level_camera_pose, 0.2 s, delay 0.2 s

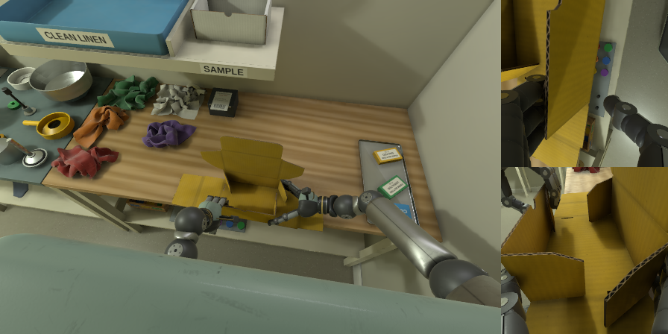R 89 768 319, -93 31 21, 21 -1 98, 126, tips 0 -79 144, 23 84 143, 0 81 143, -23 81 144. L -111 769 275, 16 89 42, -12 44 -89, 40, tips 0 30 145, 23 -28 146, 0 -28 147, -23 -28 147. Base. Head 8 59. Camera 814, 0 86 52, 100 0 0
R522692330407531521521499598126t500500500i500500500m500500500r500500500 L472692319516589542488544411040t500500500i500500500m500500500r500500500 B500500500 E500500

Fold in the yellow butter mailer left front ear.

R522693330407531521522499598126t500518507i500488506m500488505r500489505 L469692322513590541489543410047t500504500i500497500m500495500r500495500
